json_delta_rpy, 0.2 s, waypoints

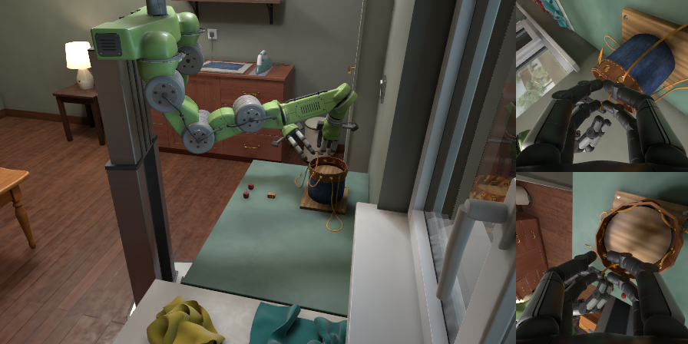R 596 22 1005, -10 40 -91, 2 -91 -41, 13, tips 19 -15 147, 18 14 147, -18 15 146, -18 -15 147. L 538 32 977, 50 -78 -38, 37 59 -72, 0, tips 18 7 146, 18 -6 146, -18 -8 147, -18 8 147. Base. Camera 381 -1290 1638, -2 87 -49, 100 3 0

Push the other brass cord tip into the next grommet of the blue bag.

{"right": {"position": {"x": -1.2, "y": 4.8, "z": -9.1}, "rotation": {"roll": 0.1, "pitch": -0.1, "yaw": 0.0}, "thumb": {"thumb_x": 0.0, "thumb_y": -0.1, "thumb_z": 0.0}, "index": {"index_x": 0.0, "index_y": 0.1, "index_z": -0.3}, "middle": {"middle_x": 0.0, "middle_y": 0.6, "middle_z": 0.7}, "ring": {"ring_x": 0.0, "ring_y": 0.1, "ring_z": 0.0}}, "left": {"position": {"x": -0.2, "y": 1.0, "z": 0.7}, "rotation": {"roll": 0.3, "pitch": -0.4, "yaw": 0.0}, "thumb": {"thumb_x": 0.0, "thumb_y": -1.8, "thumb_z": -0.8}, "index": {"index_x": 0.0, "index_y": 3.0, "index_z": -1.4}, "middle": {"middle_x": 0.0, "middle_y": 5.0, "middle_z": -1.9}, "ring": {"ring_x": 0.0, "ring_y": -4.7, "ring_z": -1.8}}, "base": {"forward": -0.1, "left": 0.4, "turn_left": 0.0}}
